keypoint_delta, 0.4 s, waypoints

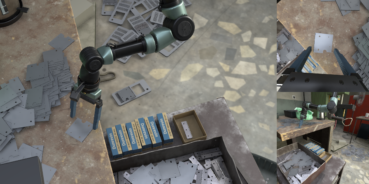R -200 1291 813, -17 94 -29, -85 0 52, 80. Camera 2056, -1 81 58, 100 2 0

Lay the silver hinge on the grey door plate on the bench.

R557460520511500506502499489
